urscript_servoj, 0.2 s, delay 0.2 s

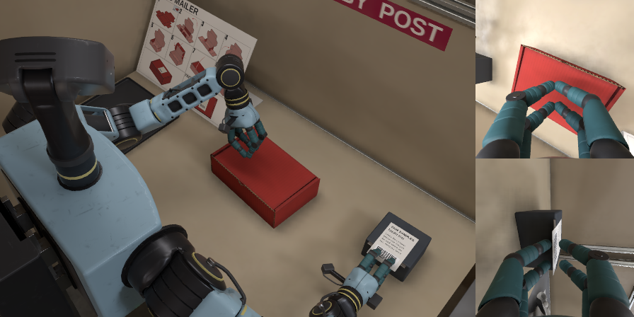R joints 30 65 -79 96 -68 -43 139, 548 -319 878, 98 11 -18, 17 2 98, 10, tips 18 -12 131, 19 14 131, -19 15 131, -19 -14 131. L joints 38 16 -28 91 50 -107 -33, 505 93 959, 0 -34 -94, -34 89 -32, 0, tips 18 6 131, 19 -7 130, -19 -6 130, -19 7 131. Torso joints 753. Base. Camera -88 -536 1919, 43 49 -76, 75 -66 0
servoj([0.5279, 1.1356, -1.3856, 1.6789, -1.1902, -0.7451, 2.4281]) # right
rq_move(232) # right
set_thumb([0.018, -0.012, 0.131]) # right
set_index([0.019, 0.014, 0.131]) # right
set_middle([-0.019, 0.015, 0.131]) # right
set_ring([-0.019, -0.014, 0.131]) # right
servoj([0.6659, 0.2774, -0.4801, 1.5942, 0.8812, -1.8617, -0.5732]) # left
rq_move(255) # left
set_thumb([0.018, 0.006, 0.131]) # left
set_index([0.019, -0.007, 0.130]) # left
set_middle([-0.019, -0.006, 0.130]) # left
set_ring([-0.019, 0.007, 0.131]) # left
set_torso([0.753])
set_base([0.000, 0.000, 0.0000])

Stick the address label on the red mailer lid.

rq_move(255) # right
set_thumb([0.018, -0.005, 0.131]) # right
set_index([0.019, 0.006, 0.131]) # right
set_middle([-0.019, 0.007, 0.131]) # right
set_ring([-0.019, -0.007, 0.131]) # right
set_thumb([0.018, 0.004, 0.130]) # left
set_index([0.019, -0.004, 0.129]) # left
set_middle([-0.019, -0.002, 0.129]) # left
set_ring([-0.019, 0.004, 0.129]) # left
set_base([0.000, 0.000, -0.0003])
